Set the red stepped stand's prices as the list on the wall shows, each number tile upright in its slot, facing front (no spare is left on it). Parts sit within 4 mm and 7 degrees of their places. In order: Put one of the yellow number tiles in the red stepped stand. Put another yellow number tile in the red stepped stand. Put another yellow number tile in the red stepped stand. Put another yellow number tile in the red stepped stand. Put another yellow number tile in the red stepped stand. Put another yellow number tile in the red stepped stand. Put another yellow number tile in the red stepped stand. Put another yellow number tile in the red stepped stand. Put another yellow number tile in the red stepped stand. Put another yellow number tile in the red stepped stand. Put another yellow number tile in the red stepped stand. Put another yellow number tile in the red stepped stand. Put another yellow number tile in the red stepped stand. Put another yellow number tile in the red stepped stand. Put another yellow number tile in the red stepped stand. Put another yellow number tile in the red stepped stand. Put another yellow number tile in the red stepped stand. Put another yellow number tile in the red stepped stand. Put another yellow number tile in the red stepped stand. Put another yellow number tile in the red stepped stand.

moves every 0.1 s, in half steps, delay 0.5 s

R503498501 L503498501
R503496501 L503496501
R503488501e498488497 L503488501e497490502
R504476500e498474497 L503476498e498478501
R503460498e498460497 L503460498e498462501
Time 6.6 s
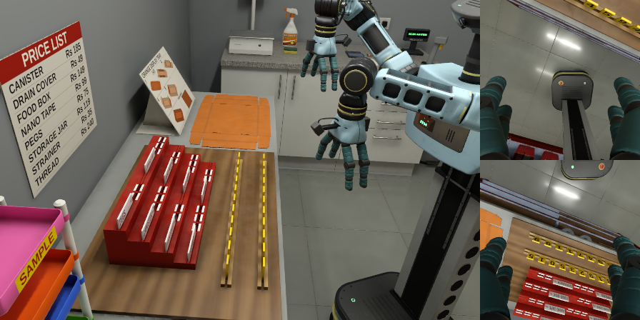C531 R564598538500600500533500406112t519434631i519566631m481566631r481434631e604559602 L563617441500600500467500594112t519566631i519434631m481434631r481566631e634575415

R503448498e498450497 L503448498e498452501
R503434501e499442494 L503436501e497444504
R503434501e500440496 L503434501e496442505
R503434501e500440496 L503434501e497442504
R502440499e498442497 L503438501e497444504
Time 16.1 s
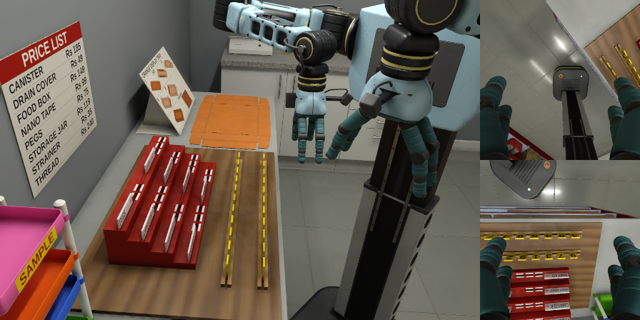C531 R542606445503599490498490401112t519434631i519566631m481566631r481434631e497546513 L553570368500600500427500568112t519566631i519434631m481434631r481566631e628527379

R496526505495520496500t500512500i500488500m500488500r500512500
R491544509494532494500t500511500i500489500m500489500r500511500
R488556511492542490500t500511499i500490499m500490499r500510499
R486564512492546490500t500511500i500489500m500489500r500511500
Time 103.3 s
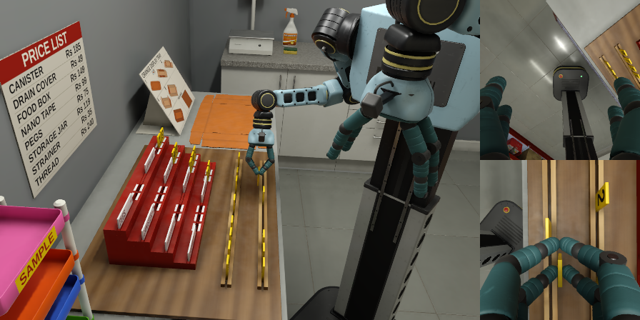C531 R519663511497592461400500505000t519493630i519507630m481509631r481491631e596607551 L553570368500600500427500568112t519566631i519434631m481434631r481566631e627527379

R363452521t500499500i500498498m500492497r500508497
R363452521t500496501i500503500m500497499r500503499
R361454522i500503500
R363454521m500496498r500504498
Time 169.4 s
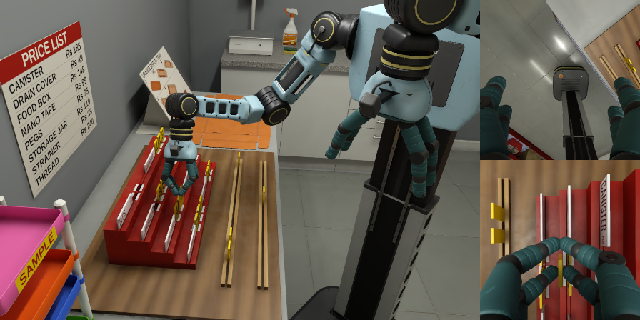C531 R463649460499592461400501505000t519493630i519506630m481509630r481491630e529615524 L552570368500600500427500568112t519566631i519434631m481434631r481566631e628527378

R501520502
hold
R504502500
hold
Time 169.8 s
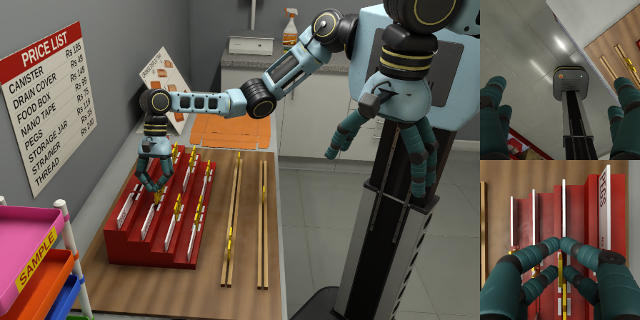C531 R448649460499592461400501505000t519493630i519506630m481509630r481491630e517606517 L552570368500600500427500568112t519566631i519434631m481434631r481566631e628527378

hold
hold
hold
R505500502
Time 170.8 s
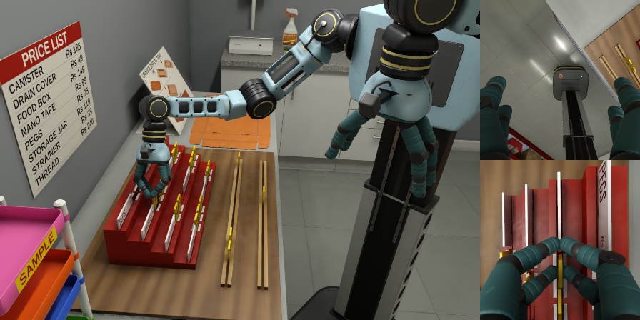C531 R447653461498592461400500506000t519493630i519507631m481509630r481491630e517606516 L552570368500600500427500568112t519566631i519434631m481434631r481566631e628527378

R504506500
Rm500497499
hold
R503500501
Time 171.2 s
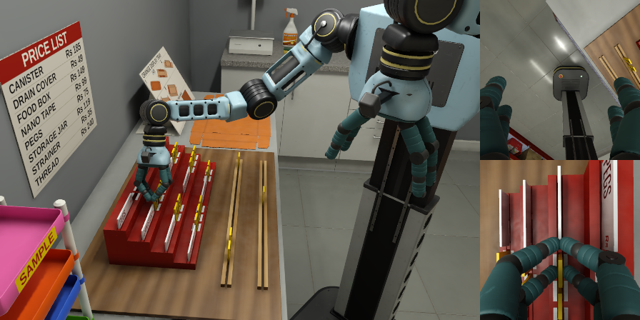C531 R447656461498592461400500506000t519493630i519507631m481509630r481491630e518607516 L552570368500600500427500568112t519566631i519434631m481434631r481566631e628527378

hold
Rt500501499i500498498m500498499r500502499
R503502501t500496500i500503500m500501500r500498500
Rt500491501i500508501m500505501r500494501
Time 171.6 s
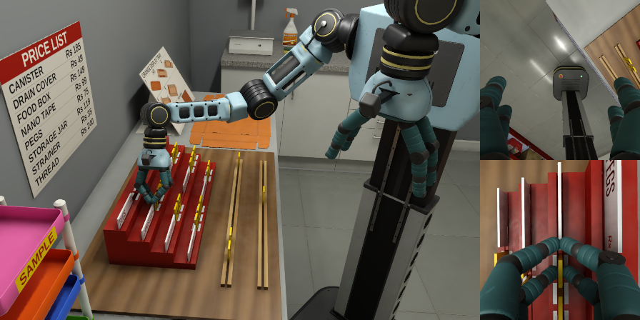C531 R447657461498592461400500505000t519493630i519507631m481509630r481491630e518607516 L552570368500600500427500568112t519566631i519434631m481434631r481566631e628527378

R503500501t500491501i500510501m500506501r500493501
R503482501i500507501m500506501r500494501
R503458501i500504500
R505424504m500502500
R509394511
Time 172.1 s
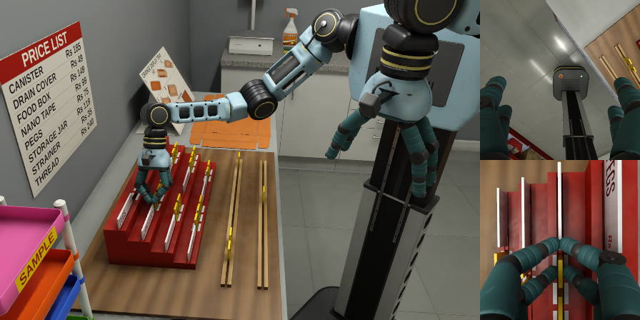C531 R447657461498592461400500505000t519493630i519507630m481510630r481491630e518607516 L552570368500600500427500568112t519566631i519434631m481434631r481566631e628527379

R523394533
R544422567
R565464597
R576500616
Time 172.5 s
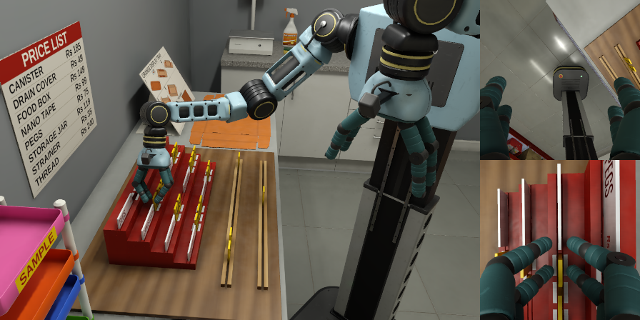C531 R447655461498592461400500506015t519484631i519516631m481516631r481484631e518607516 L552570368500600500427500568112t519566631i519434631m481434631r481566631e628527378

R582522624
R583532625
R582534624
R582536624
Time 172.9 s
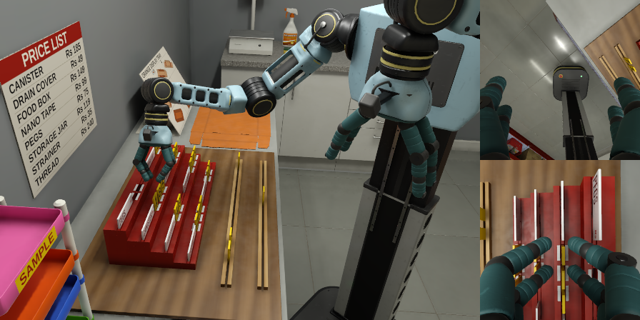C531 R450640465497592461400499506016t519484631i519516631m481516631r481484631e518607521 L552570368500600500427500568112t519566631i519434631m481434631r481566631e628527378

R582536624
R583536625
R583536625
R583536625
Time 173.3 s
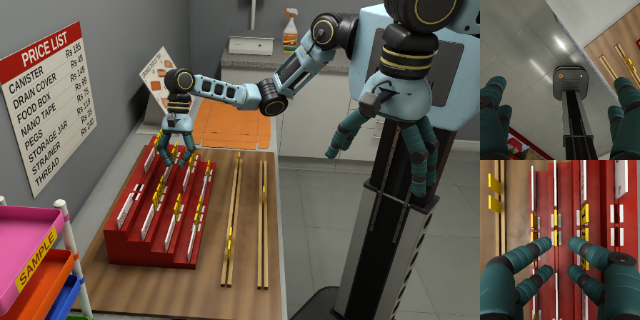C531 R462642484497592460400499506016t519484631i519516631m481516631r481484631e531613536 L552570368500600500427500568112t519566631i519434631m481434631r481566631e628527379

R583536625
R583536625
R583536625
R583536625
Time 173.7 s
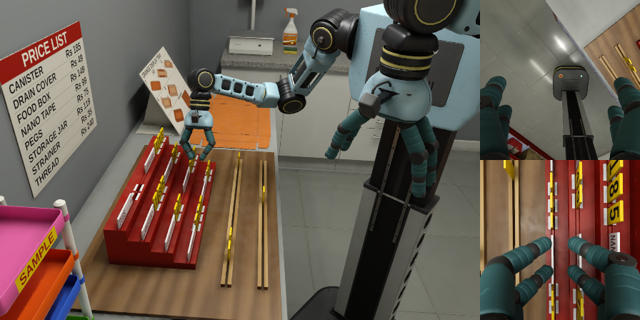C531 R475647503497592460400499505016t519484631i519516631m481516631r481484631e548615548 L552570368500600500427500568112t519566631i519434631m481434631r481566631e627527379

R581540622
R578548617
R563556593
R542562559
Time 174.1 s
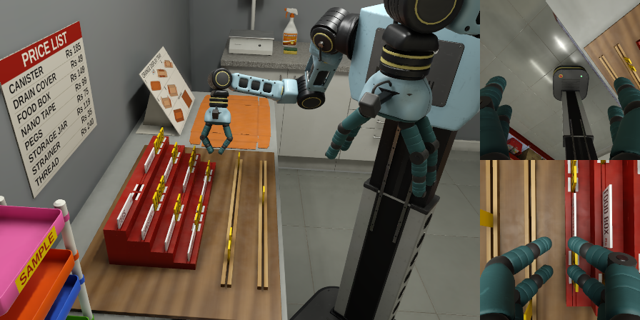C531 R488653523497592460400499505016t519484631i519516631m481516631r481484631e565614555 L552570368500600500427500568112t519566631i519434631m481434631r481566631e627527379

R521554530
hold
hold
R503504501
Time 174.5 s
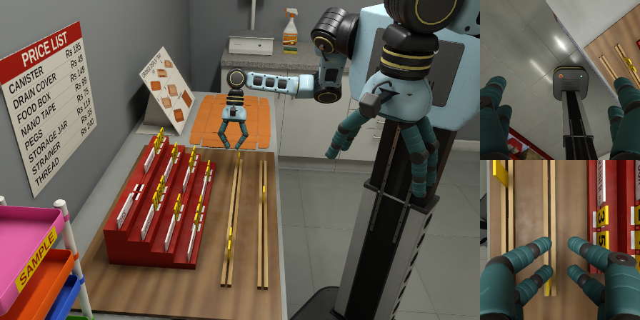C531 R501660543497592460400500505016t519484631i519516631m481516631r481484631e578609558 L552570368500600500427500568112t519566631i519434631m481434631r481566631e627527379

hold
hold
R502518499t500505500i500495500m500495500r500505500
R500534500
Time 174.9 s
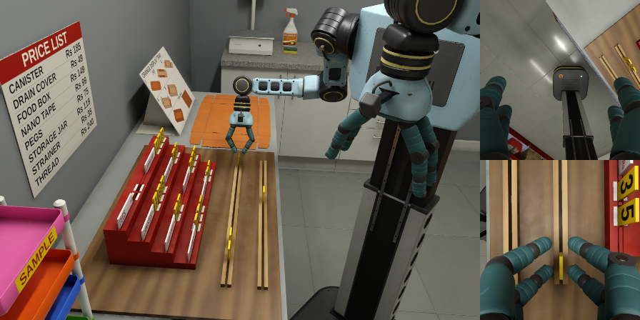C531 R506669550498592460400500505016t519484631i519516631m481516631r481484631e582609558 L552570368500600500427500568112t519566631i519434631m481434631r481566631e627527379

R500534500t500505500i500495500r500505500
Rt500505500i500495500m500495500r500505500
R500508500t500505500i500495500m500495500r500505500
Rt500505500i500495500m500495500r500505500
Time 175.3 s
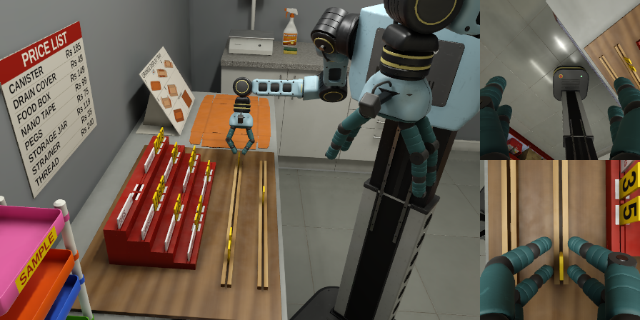C531 R506669550498592461400500505016t519484631i519516631m481516631r481484631e582609558 L552570368500600500427500568112t519566631i519434631m481434631r481566631e627527379

R503500501t500505500i500495500m500499500r500501500
Rt500503498i500495497m500494497r500507497
Rt500513493i500480489m500479489r500522488
Rt500508495i500487493m500486493r500515493
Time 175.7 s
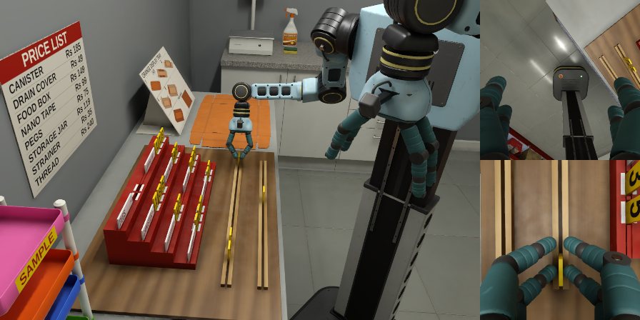C531 R505674550498592461400500505005t519489631i519511631m481511631r481489631e581610557 L552570368500600500427500568112t519566631i519434631m481434631r481566631e627527379

Rt500501499i500498499m500496498r500505498
R502494499r500504498
R502474499t500500499
R497452495m500495498
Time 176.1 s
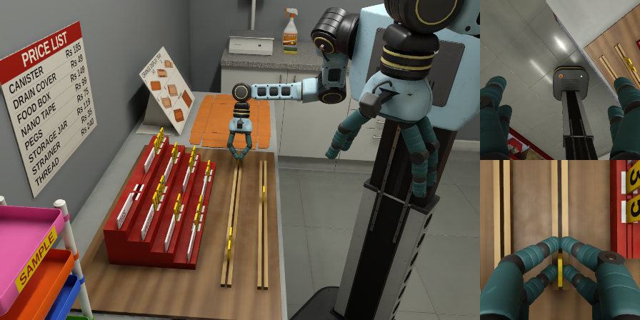C531 R505674550498592461400500505000t519494631i519507631m481509631r481491632e580610557 L553570368500600500427500568112t519566631i519434631m481434631r481566631e627527379

R479434475
R458426453e467508502
R435434428t500502500
R422444413
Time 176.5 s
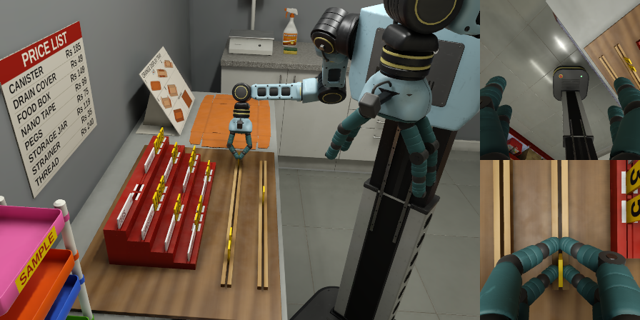C531 R505674550498592461400500505000t519494630i519507630m481509631r481492631e581610557 L552570368500600500427500568112t519566631i519434631m481434631r481566631e627527379

R414454403t500503500
R413458402
R413460402
R413460402t500502499
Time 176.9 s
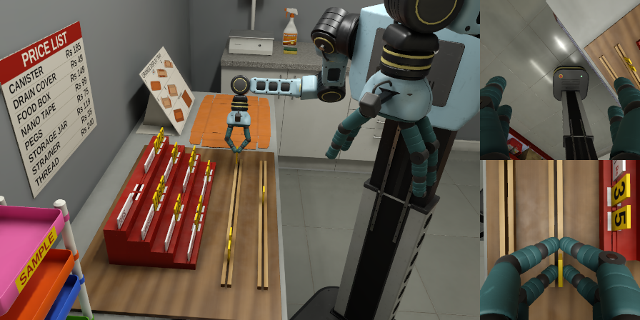C531 R502665547498592461400500505000t519493630i519507630m481509631r481492631e579609558 L553570368500600500427500568112t519566631i519434631m481434631r481566631e627527379

R412460403
R411458401
R411458401
R413458400
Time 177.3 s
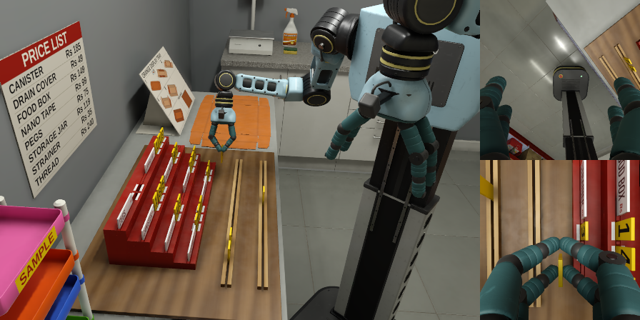C531 R489657532498592461400500505000t519494631i519507630m481509631r481492631e566613557 L552570368500600500427500568112t519566631i519434631m481434631r481566631e627527379

R413460400
R413460402
R413458400
R413458400
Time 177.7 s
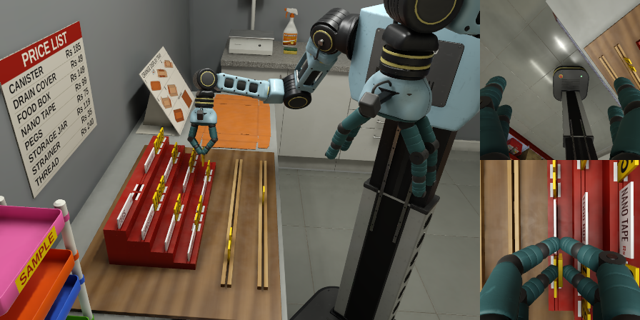C531 R474651516499592461400501505000t519494631i519507631m481509631r481492631e549613552 L552570368500600500427500568112t519566631i519434631m481434631r481566631e627527379

R413458400
R413464402
R418480406
R427502414
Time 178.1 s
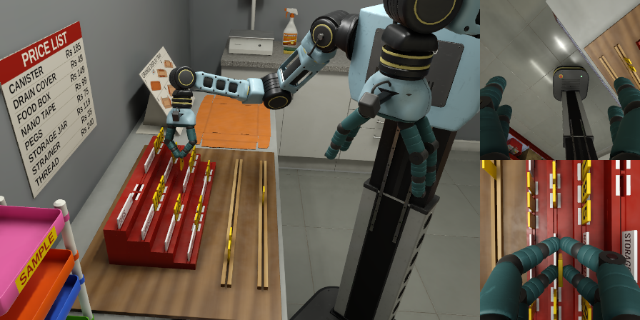C531 R459645499499592461400501505000t519494631i519507631m481509631r481492631e531610544 L552570368500600500427500568112t519566631i519434631m481434631r481566631e627527379

R451526440
R477540467
R495534487
hold
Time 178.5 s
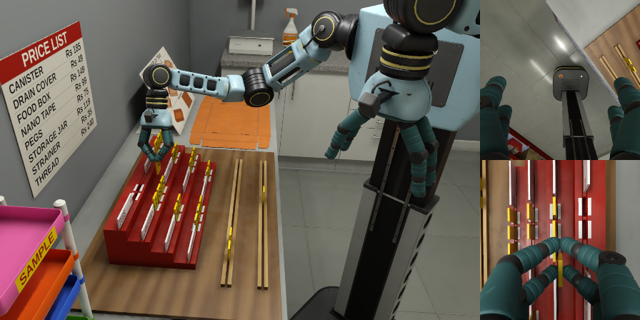C531 R442639481499592461400501505000t519494631i519507631m481509631r481492631e513600527 L552570368500600500427500568112t519566631i519434631m481434631r481566631e628527379

hold
R504502500
hold
hold
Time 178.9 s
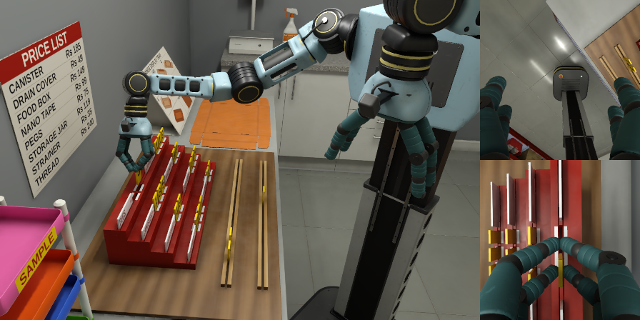C531 R434643472499592461400501506000t519494631i519507631m481509631r481492631e508595518 L552570368500600500427500568112t519566631i519434631m481434631r481566631e628527378

R504498500
hold
R505498502
R505500502
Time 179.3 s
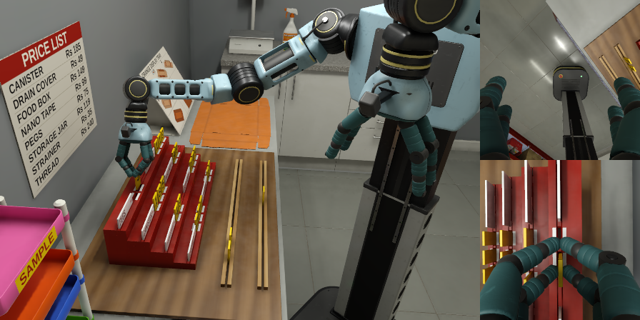C531 R434644472498592461400500506000t519494631i519507631m481509631r481492631e508595518 L552570368500600500427500568112t519566631i519434631m481434631r481566631e628527378

R504506500
R504516500
R504522500
R504524500
R505518502
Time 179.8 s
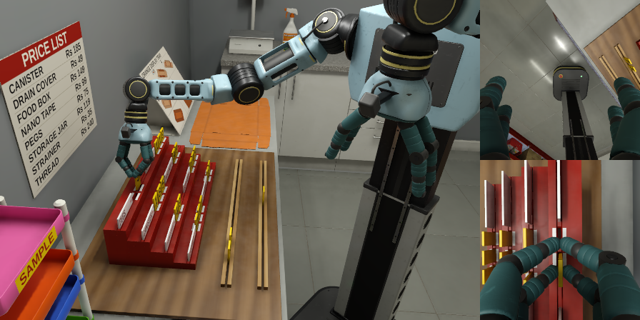C531 R434645472498592461400500506000t519494631i519507631m481509631r481492631e508596518 L552570368500600500427500568112t519566631i519434631m481434631r481566631e628527379

hold
hold
hold
hold
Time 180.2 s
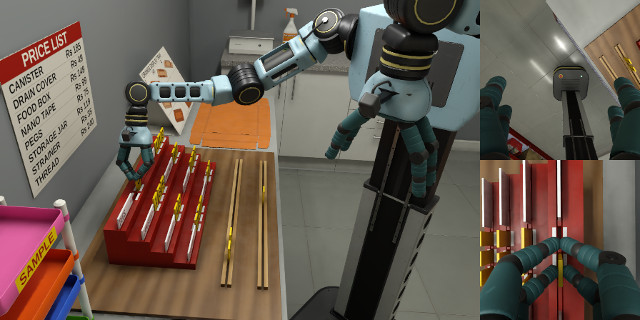C531 R434648472498592461400500505000t519494631i519507631m481509631r481492631e508596517 L552570368500600500427500568112t519566631i519434631m481434631r481566631e628527378

hold
R503502501t500501499m500496498r500504498
R503504501t500497500i500502499m500500499r500500499
R504502500t500492500i500507500m500505500r500494500
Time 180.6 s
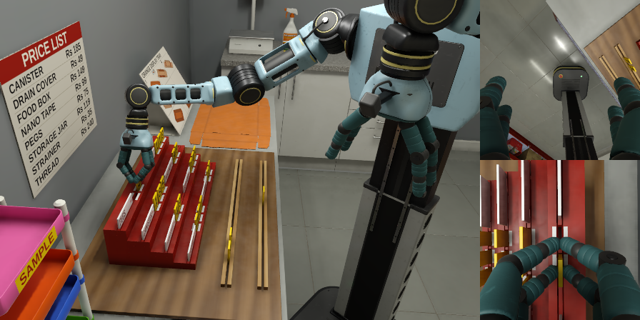C531 R434649472498592461400500506000t519494631i519507631m481509631r481492631e509596517 L552570368500600500427500568112t519566631i519434631m481434631r481566631e628527378

R504494500t500491501i500509501m500507501r500492501
R504472500m500507501r500492501
R504442500m500504500r500496500
R506406499
R515384494i500501500
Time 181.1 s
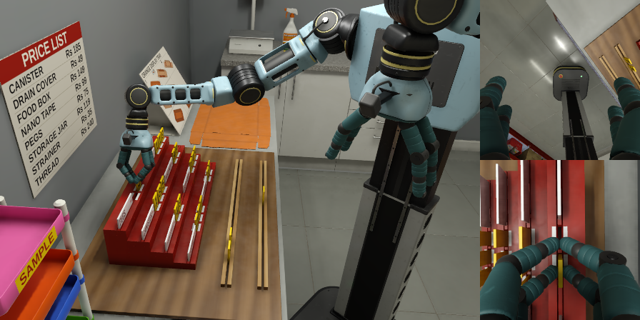C531 R434650472498592461400500506000t519492630i519508630m481510630r481491631e508596517 L552570368500600500427500568112t519566631i519434631m481434631r481566631e628527379

R546406477
R579448456
R605498442
R617532435
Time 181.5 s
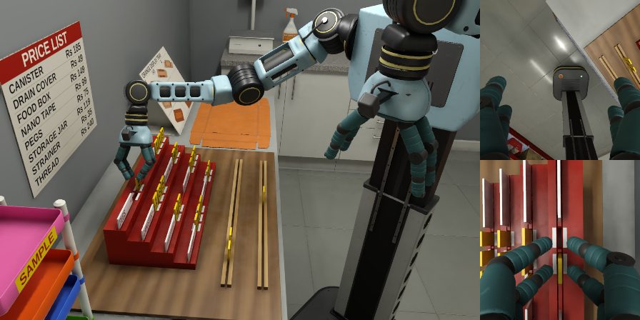C531 R434645472498592461400500506015t519484631i519515631m481516631r481484631e508596517 L552570368500600500427500568112t519566631i519434631m481434631r481566631e628527379

R622552432
R622562432
R622564432
R621564433
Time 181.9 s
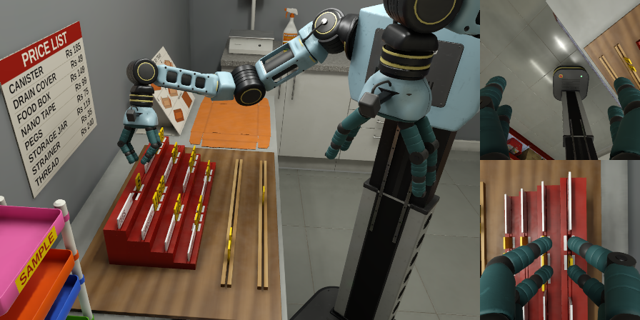C531 R441631468497592461400499506016t519484631i519516631m481516631r481484631e510598520 L552570368500600500427500568112t519566631i519434631m481434631r481566631e628527379

R621562433
R621562433
R622562432
R621564433
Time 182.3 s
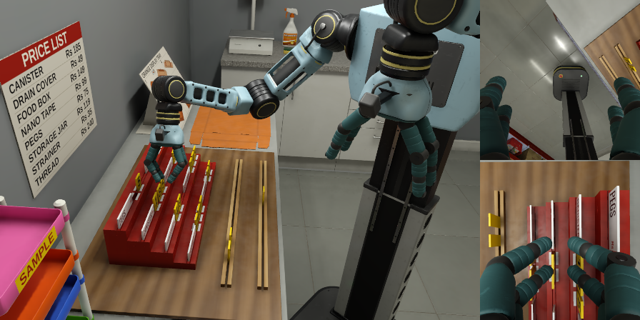C531 R460640456497592461400499506016t519484631i519516631m481516631r481484631e520608521 L552570368500600500427500568112t519566631i519434631m481434631r481566631e628527379

R614570437
R601574444
R570574461
R541568479
